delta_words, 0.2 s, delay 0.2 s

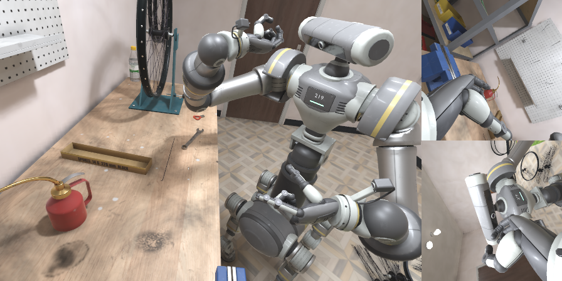R 176 33 658, 40 -67 63, 84 54 4, 6, tips 15 26 90, 15 53 91, 5 36 62, -9 34 56, -18 33 50. L 166 283 315, -71 -16 69, 71 -24 67, 60, tips 13 11 103, 13 -88 104, 5 -37 62, -9 -34 56, -18 -33 51. Camera 1413, 7 54 84, 99 -13 0

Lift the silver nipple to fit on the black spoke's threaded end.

R right 30 down 34 near 39 tipaway 2 cw 9 tipleft 15 open 1t500499500i500500500m500500500r500500500l500500500 L right 0 close 1t500500500i500499500m500500500r500500500l500501501
